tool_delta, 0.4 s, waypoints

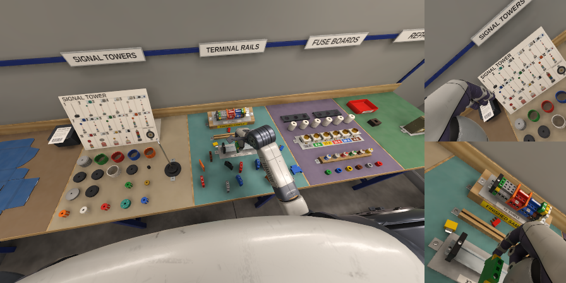R 126 581 395, -7 100 -1, -13 0 99, 29, tips 15 17 124, 15 77 125, 6 44 64, -10 41 57, -21 41 52. L -549 181 177, 0 100 0, 15 0 -99, 96, tips 15 12 123, 21 -106 124, 4 -106 125, -13 -107 122, -28 -104 102. Base. Head -9 54. Camera 703, 0 81 58, 100 0 0

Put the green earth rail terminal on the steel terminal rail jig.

R536542548500500498485t501512498i501489499m500500499r499503498l500500500 L500500500500500500500 B500500500 E501500
